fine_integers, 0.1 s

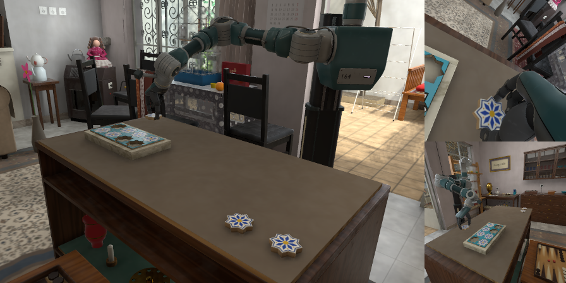R 13 -719 902, 0 1 -100, -86 -52 -1, 29, tips 15 16 124, 15 76 125, 7 44 66, -10 41 59, -21 40 53. Base. Camera 1244 -551 1229, -94 5 -33, 4 100 3
1315,-71915,90163,-27273,15398,22,2867,1487,1634,12416,1546,7636,12528,657,4366,6567,-978,4106,5857,-2120,3983,5342,0,0,0

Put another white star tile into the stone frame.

3792,-77607,90178,-29402,11110,44,1404,1561,2855,12256,1656,6361,12331,657,4364,6384,-984,4160,5646,-2124,4092,5206,8,2,0
